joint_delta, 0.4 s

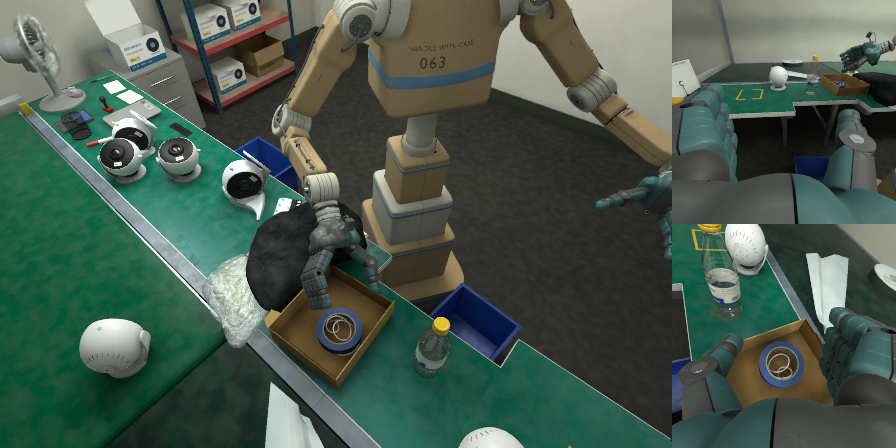R joints -7 35 107 26 -39 85, 567 -412 172, 85 2 -52, 16 -96 23, 122, tips 0 -76 180, 43 72 183, 14 72 183, -14 72 183, -43 72 183. L joints 20 39 48 128 -80 -13, 589 355 218, 50 -87 -7, -87 -50 1, 156, tips 0 97 180, 43 -93 183, 14 -93 183, -14 -93 183, -43 -93 183. Torso joints 603. Camera 1030 -519 966, -65 13 -75, 23 97 -4

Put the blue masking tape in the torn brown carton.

R465529619477445566499t500500500i500500500m500500500r500500500l500500500 L501500499499500500500
